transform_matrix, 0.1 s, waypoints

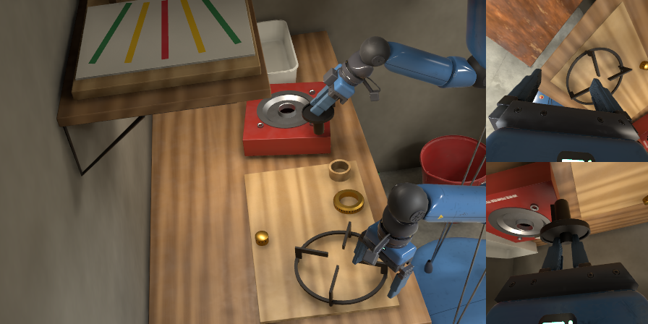R 471 -288 190, 63 -22 -74, 32 95 0, 21. L 532 256 148, 22 -8 -97, 38 -91 16, 94. Base. Camera 921 1078 1291, -12 -74 -66, -96 25 -10
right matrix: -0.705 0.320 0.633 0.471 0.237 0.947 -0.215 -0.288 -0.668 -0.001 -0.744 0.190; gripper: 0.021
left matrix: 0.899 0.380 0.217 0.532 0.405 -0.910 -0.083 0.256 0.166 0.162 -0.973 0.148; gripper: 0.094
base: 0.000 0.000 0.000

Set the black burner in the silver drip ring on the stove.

right matrix: -0.573 0.637 0.515 0.481 0.473 0.770 -0.427 -0.329 -0.669 -0.001 -0.743 0.195; gripper: 0.000
left matrix: 0.899 0.380 0.217 0.532 0.405 -0.910 -0.083 0.256 0.166 0.163 -0.973 0.148
base: 0.000 0.001 0.000
